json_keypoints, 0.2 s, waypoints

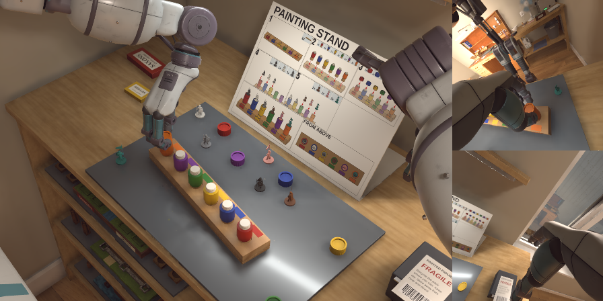R 705 -208 399, 12 1 -99, 99 -10 12, 119, tips 21 -14 152, 30 130 154, 6 130 155. L 581 358 99, 1 0 -100, 91 41 1, 22, tips 29 -37 153, 34 -82 155, 7 -77 152. Camera 55 -473 997, 46 55 -70, 76 -64 0
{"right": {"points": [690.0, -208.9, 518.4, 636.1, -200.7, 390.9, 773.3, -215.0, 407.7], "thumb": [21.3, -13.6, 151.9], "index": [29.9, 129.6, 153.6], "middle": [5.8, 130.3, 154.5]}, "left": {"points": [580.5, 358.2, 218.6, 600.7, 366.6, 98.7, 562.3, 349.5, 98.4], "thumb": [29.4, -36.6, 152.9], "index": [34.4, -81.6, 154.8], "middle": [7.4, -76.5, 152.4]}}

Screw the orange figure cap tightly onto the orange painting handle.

{"right": {"points": [690.3, -207.9, 519.2, 636.5, -199.9, 391.7, 773.7, -214.1, 408.6], "thumb": [21.2, -13.5, 151.9], "index": [30.0, 129.5, 153.6]}, "left": {"points": [582.2, 360.1, 218.9, 602.3, 368.6, 99.0, 563.5, 351.5, 98.8], "thumb": [29.7, -36.2, 152.9], "index": [35.0, -82.0, 154.9], "middle": [6.9, -76.9, 152.4]}}
